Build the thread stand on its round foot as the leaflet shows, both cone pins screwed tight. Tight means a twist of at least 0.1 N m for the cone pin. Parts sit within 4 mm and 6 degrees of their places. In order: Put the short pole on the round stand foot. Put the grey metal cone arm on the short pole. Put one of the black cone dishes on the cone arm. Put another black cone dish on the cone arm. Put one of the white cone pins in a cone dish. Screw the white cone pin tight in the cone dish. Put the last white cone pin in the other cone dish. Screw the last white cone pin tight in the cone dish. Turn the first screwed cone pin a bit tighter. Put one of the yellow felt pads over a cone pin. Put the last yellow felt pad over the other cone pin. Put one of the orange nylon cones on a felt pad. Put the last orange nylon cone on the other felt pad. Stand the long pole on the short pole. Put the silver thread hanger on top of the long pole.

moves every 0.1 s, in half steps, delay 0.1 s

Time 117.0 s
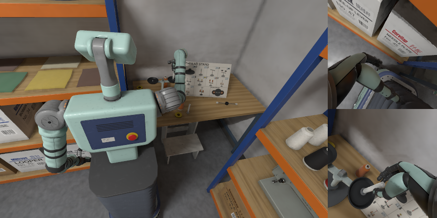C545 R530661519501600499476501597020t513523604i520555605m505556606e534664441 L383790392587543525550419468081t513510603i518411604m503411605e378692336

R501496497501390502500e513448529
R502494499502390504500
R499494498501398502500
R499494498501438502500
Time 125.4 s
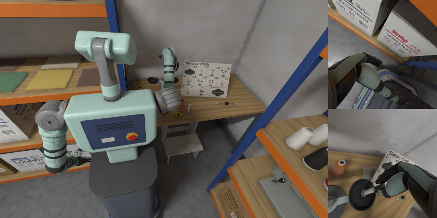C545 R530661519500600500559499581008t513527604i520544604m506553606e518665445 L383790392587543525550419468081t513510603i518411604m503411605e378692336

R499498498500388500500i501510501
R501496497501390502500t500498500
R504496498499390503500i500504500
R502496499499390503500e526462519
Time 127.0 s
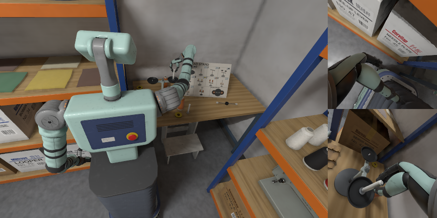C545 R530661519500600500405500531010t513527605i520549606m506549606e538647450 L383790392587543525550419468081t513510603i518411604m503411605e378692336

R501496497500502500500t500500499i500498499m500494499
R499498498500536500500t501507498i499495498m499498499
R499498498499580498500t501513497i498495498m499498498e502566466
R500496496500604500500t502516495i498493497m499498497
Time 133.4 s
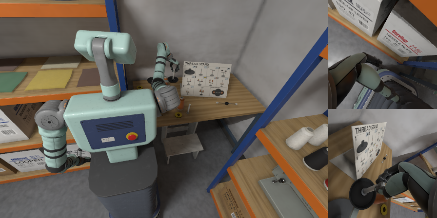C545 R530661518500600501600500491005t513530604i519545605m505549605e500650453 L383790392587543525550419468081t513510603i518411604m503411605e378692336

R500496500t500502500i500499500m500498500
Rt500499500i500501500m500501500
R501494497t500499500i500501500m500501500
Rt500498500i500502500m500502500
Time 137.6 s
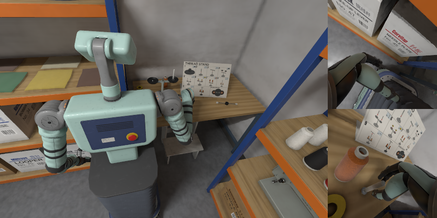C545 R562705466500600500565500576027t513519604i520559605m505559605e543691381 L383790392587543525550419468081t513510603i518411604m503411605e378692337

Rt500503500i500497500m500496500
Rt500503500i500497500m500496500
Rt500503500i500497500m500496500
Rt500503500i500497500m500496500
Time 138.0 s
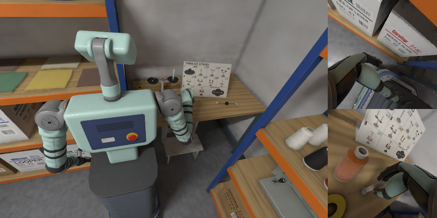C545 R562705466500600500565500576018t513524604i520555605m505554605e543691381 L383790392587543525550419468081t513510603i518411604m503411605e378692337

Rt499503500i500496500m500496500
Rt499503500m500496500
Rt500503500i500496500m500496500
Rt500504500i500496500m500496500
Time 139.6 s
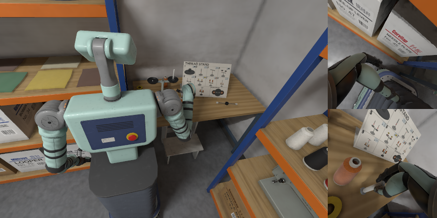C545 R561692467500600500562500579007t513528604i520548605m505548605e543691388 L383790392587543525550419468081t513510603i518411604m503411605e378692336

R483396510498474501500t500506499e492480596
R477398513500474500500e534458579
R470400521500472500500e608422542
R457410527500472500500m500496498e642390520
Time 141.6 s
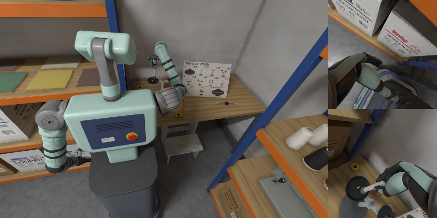C545 R490651509501600497469503595007t513528605i520548605m506547605e534655448 L383790392587543525550419468081t513510603i518411604m503411605e378692336

R496524500
R501510497502500499500
hold
hold
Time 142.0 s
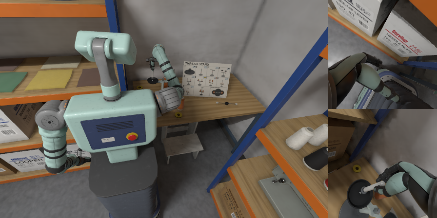C545 R488655511501600498467502594007t513528605i520548605m506547605e532658447 L383790392587543525550419468081t513510603i518411604m503411605e378692336

R502504499
R504510498501500497500
R504510498
R501506497
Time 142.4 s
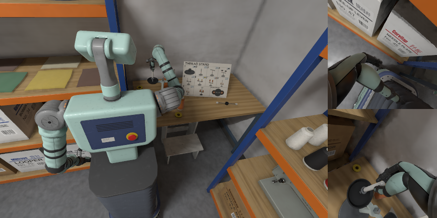C545 R488657511502600498467502594007t513528605i520548605m506547605e532659447 L383790392587543525550419468081t513510603i518411604m503411605e378692336

R499506498
R499506498
R501508497
R502510495500498500500
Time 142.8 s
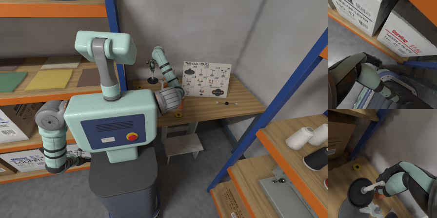C545 R488659511502600498467502594007t513528605i520548605m506547605e532660446 L383790392587543525550419468081t513510603i518411604m503411605e378692336

R502506495500496500500
R502498495500496500500
hold
hold
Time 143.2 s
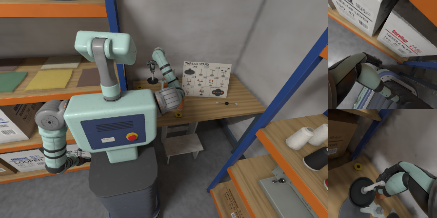C545 R488660510503600498464502593007t513528605i520548605m506547605e533661445 L383790392587543525550419468081t513510603i518411604m503411605e378692336

hold
R501500497502498504500t499509497i500497499m499495498
R503502496503506505500t500511496i500496499m499494497
R503500496502540504500m499493497e485512496
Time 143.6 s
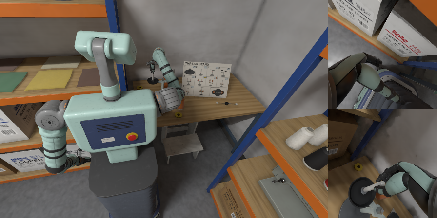C545 R488661510502600499464502593006t513529605i520548605m506547605e533661445 L383790392587543525550419468081t513510603i518411604m503411605e378692336

R502500499501576502500
R500498500500592500500i499496498e442508507
R500498500500594500500
R500498500502594499500e377518497
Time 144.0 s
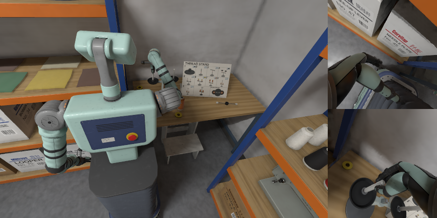C545 R488661510499600499511501599004t512530604i521548605m505547605e526663445 L383790392587543525550419468081t513510603i518411604m503411605e378692336

R502496499501596497500e338514483
R501498497499596498500
R497502493498580496500t501507498i499497499m500496498
R499502494500508496500t500503500i500499500m500499500e465500487
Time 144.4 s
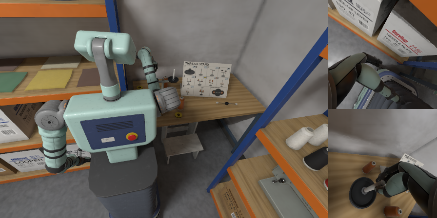C545 R488661511498600500574502567004t512530604i521547605m505546605e495665443 L383790392587543525550419468081t513510603i518411604m503411605e378692336

R504500498501432497500t500499500i500501500m500501500
R506498499502398499500t500499500i500501500e606534506
R505498497502390499500t500498500i500502500m500503500
R503498496500388500500t500498500i500502500m500503500
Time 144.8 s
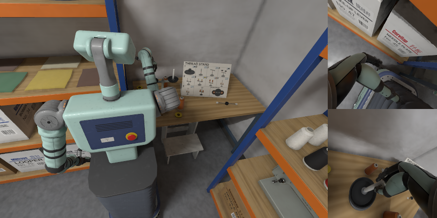C545 R488661510500600500551500586007t513528605i521549605m505547605e501668442 L383790392587543525550419468081t513510603i518411604m503411605e378692336

R501496497498388501500t500495500i500506500m500507500
R499496498499390503500t500496500m500507500
R501496497499390503500
R502496499501390502500i499502500m501503500
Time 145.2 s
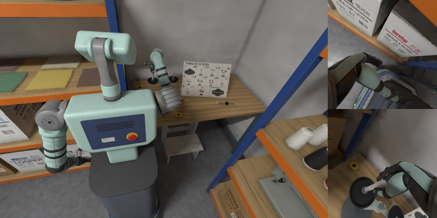C545 R488661510501600500470501595017t512524605i521554605m505553605e522668443 L383790392587543525550419468081t513510603i518411604m503411605e378692336

R502494499502390504500e515466522
R502494499499390503500
R501496497501390502500e493442536
R499494498501390502500
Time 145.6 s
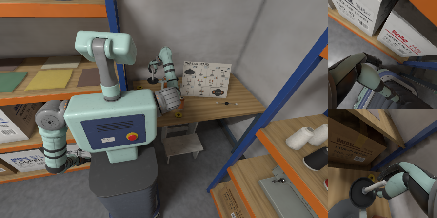C545 R488661510501600500409501542020t512523605i520556605m506556605e526660447 L383790392587543525550419468081t513510603i518411604m503411605e378692336

R499494498501398502500e503412540
R501494497501440502500
R504494498500482500500
R501496497500498500500
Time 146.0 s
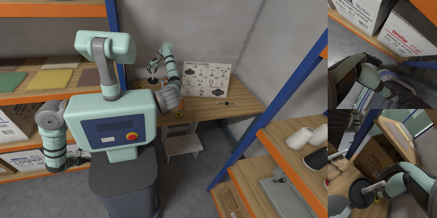C545 R488661510500600500403500475020t512523605i520556605m506556605e526645454 L383790392587543525550419468081t513510603i518411604m503411605e378692336

Rt500503500i500499500m500498500
Rt500506500i500496500m500495500
hold
Rt500505500i500496500m500495500
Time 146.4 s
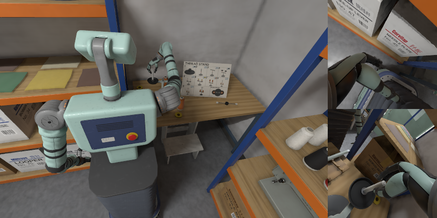C545 R488661510500600500403500474016t512525605i520555605m506554605e526645455 L383790392587543525550419468081t513510603i518411604m503411605e378692336

Rt500505500i500496500m500495500
Rt500505500i500496500m500495500
R501496497500508500500t500500499i500496500m499500500
R501498497500546500500t500499499i500496500m500501499
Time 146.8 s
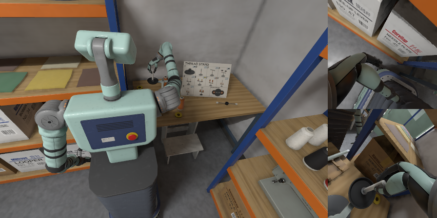C545 R488661510500600500403500474008t513529605i520550605m506550606e526645455 L383790392587543525550419468081t513510603i518411604m503411605e378692336

R501498497500586500500t500505499i500500499m500497499
R503496496500604500500t501510498i500499500m500495499
R501496497500608500500t502514496i499498499m499493498e525554464
R501498497501608502500t503513496i499496499m499492497
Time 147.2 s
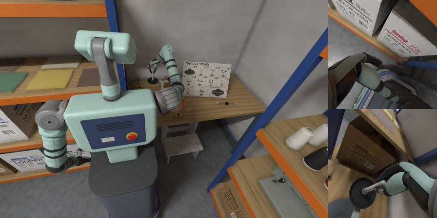C545 R488661510500600500404501528007t512530605i520548605m506550606e532655449 L383790392587543525550419468081t513510603i518411604m503411605e378692336

R499498498501608502500i499496498e508530479
R499498498500608500500m500492496
R499498498500608500500e478508501
R501498497500608500500
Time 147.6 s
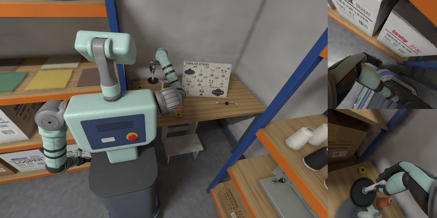C545 R488661510500600500457500590005t513531605i520548605m505550606e534661444 L383790392587543525550419468081t513510603i518411604m503411605e378692336

R499498498498608501500e428508511
R500498500500606500500
R501496502502604499500e334524489
R500496500499606498500
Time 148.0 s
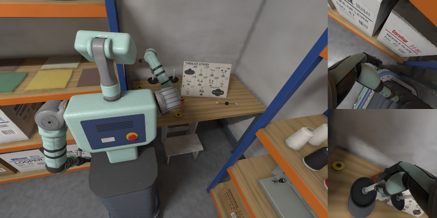C545 R488661510498600500536500593005t513531605i520548605m506550605e520664446 L383790392587543525550419468081t513510603i518411604m503411605e378692336

R497502493494598496500t501509497i499497499m499494498
R496502491497524495500t500504499i500499500m500498499e438494485
R499500494500438496500t500499500i500501500m500501500
R505500497501400497500t500499500i500501500e603534503
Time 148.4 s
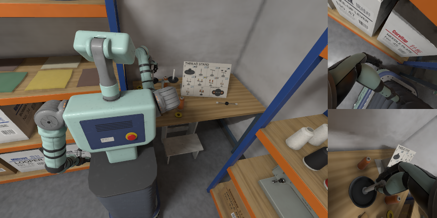C545 R488661510498600500580501560006t513531605i520549605m505550606e489664442 L383790392587543525549419468081t513510603i518411604m503411605e378692336

R506498499501390497500t499498500i500502500m500502500
R502498499499388498500t499498500i500502500m500503500
R499498498498388501500t499494500i500505500m500505500
R499498498498390501500t500493500i500505500
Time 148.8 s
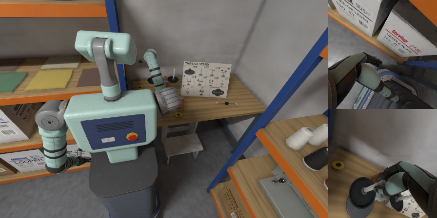C545 R488661510501600501513499599010t513528605i520551605m505552606e513669442 L383790392587543525550419468081t513510603i518411604m503411605e378692336

R501496497499390503500t500495499
R504496498499390503500
R504496498499390503500e513466523
R502496499499390503500
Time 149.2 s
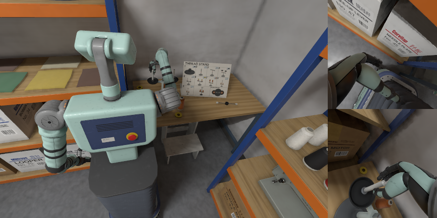C545 R488661510501600500436500577021t513522604i520556605m505556606e526665444 L383790392587543525550419468081t513510603i518411604m503411605e378692336

R499496498499390503500e494442538
R499496498500390500500
R497496499500396500500e502412543
R502494499501434502500
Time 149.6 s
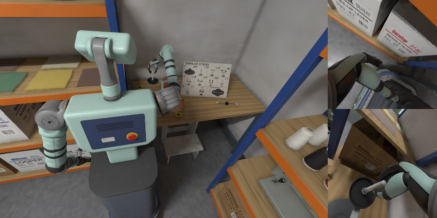C545 R488661510500600500400500503021t513522604i520556605m505556606e525653451 L383790392587543525550419468081t513510603i518411604m503411605e378692336

hold
R500494496500498500500
Rt500501500i500499500m500497499
Rt500504500i500496500m500494499
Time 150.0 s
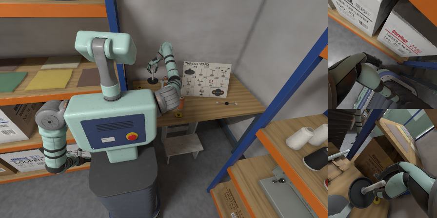C545 R488661510500600500404500474021t513522604i520556605m505556606e526645455 L383790392587543525550419468081t513510603i518411604m503411605e378692336

Rm500495500
Rt500504500i500496500m500496500
Rt500503500i500496500m500495500
Rt500503500i500496500m500495500
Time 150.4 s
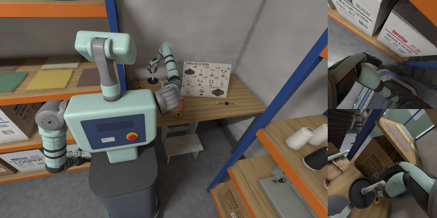C545 R488661510500600500403500474013t513526604i520552605m505551605e526645455 L383790392587543525550419468081t513510603i518411604m503411605e378692336

Rt500503500i500495500m500495500
Rt500499500i500495500m500501500
R501498497500504500500i500495500
R501498497500540500500t500502500i499499500m500497499
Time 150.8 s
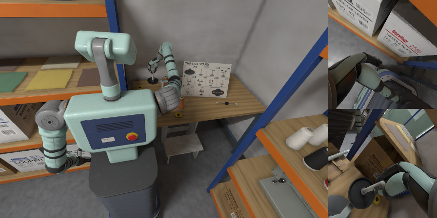C545 R488661510500600500403500474008t513527604i521547606m506547606e526645455 L383790392587543525550419468081t513510603i518411604m503411605e378692336

R502498499500584500500t500508498i499499499m500495498
R504498498500604500500t501511497i499497498m499493498
R503498496500608500500t501511497i499496498m499493497e526556461
R501498497501608502500
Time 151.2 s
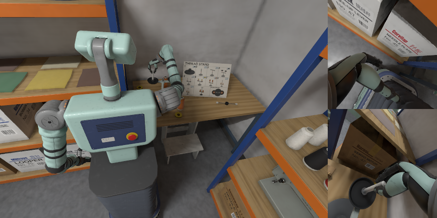C545 R488661510501600500403501526006t512528604i520546605m506547606e532654449 L383790392587543525550419468081t513510603i518411604m503411605e378692336

R499498498501608502500e509532476
R499498498500608500500
R499498498500608500500e482510499
R501498497500608500500
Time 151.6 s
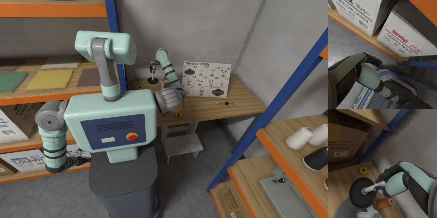C545 R488661510500600500454500589005t512528604i520545605m505547606e534661444 L383790392587543525550419468081t513510603i518411604m503411605e378692336

R499498498500608500500e433508512
R499496498500604500500
R500494500502600499500e346522492
R501496502499602498500
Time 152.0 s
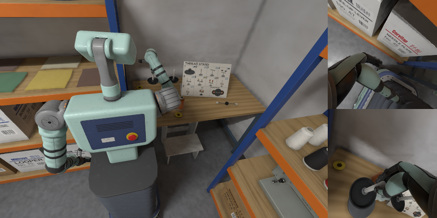C545 R488661510498600500534501594005t512528604i520545605m505547605e520664446 L383790392587543525550419468081t513510603i518411604m503411605e378692336

R497500495496604497500
R494502492497574495500
R497500493497530495500
hold
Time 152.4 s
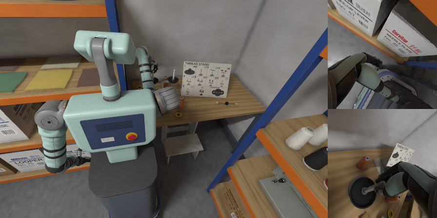C545 R488661510498600501587501550005t512528604i520545605m505547605e487662442 L383790392587543525549419468081t513510603i518411604m503411605e378692336

hold
hold
R499498498
R499498498500486500500t501507498i499498499m500495498
